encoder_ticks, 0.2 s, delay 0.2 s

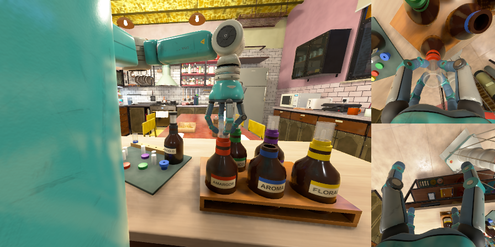R joints 80 87 -49 133 116 -99 -22, 305 -298 303, 0 0 -100, 0 100 0, 126, tips 0 -73 123, 72 0 123, 0 72 123, -72 0 123. L joints 78 80 -67 123 -81 87 25, 381 305 211, 1 0 -100, 82 -57 1, 24, tips 0 19 121, 19 0 121, 0 -19 121, -19 0 121. Torso joints 447. Base. Head 59 12. Camera 124 79 295, 51 84 -20, 86 -52 0
2963,3037,1492,3559,3371,923,1803,126,0,-73,123,72,0,123,0,72,123,-72,0,123,2931,2963,1288,3444,1130,3042,2329,24,0,19,121,19,0,121,0,-19,121,-19,0,121,447,0,0,2048,2718,2179

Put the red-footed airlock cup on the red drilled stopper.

2964,3037,1492,3558,3372,922,1803,126,0,-73,123,72,0,123,0,72,123,-72,0,123,2933,2963,1290,3442,1137,3047,2328,29,0,20,121,20,0,122,0,-20,122,-20,0,122,447,0,0,2048,2718,2180
